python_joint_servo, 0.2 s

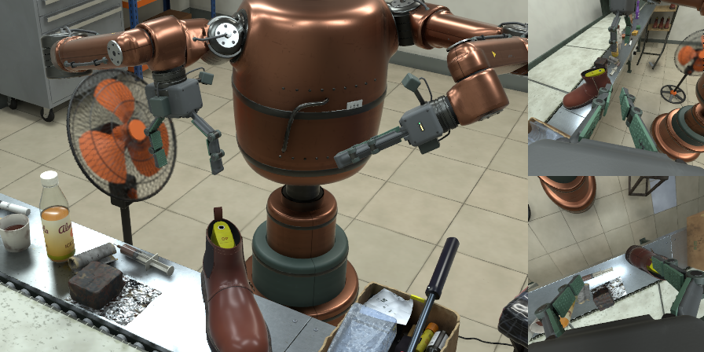R joints 36 90 -11 106 -80 96 -103, 460 -397 1172, 19 13 -97, 73 65 22, 138. L joints 92 40 -62 76 142 -67 100, 596 -114 1238, -28 -81 -51, -81 48 -32, 20. Torso joints 454. Camera 1708 -573 1906, -83 22 -51, 25 97 1
right.servo_j([0.627, 1.570, -0.194, 1.844, -1.397, 1.684, -1.802])
right.gripper.move(0.138)
left.servo_j([1.598, 0.694, -1.086, 1.327, 2.470, -1.171, 1.745])
left.gripper.move(0.020)
torso.move(0.454)

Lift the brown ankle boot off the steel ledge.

right.servo_j([0.927, 1.408, -0.423, 1.711, -1.530, 1.823, -1.534])
left.servo_j([1.439, 0.714, -1.043, 1.457, 2.484, -0.937, 1.826])
